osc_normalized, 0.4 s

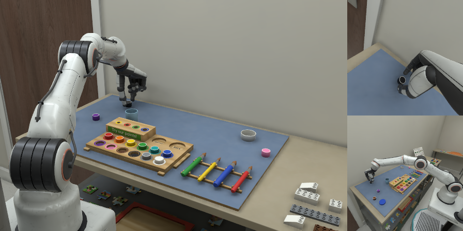R 877 258 42, -1 0 -100, 100 -4 -1, 24, tips 21 35 177, 21 99 178, 9 62 105, -14 57 93, -31 56 85. Base. Camera -509 -580 677, 84 37 -41, 41 -91 1

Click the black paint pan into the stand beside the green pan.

[0.002, -0.002, -0.028, 0.000, 0.000, 0.000, 0.82, -0.001, 0.046, 0.000, 0.003, -0.044, 0.001, 0.000, 0.000, 0.000, 0.000, 0.000, 0.000, 0.000, 0.000, 0.000, 0.000, 0.000, 0.000]
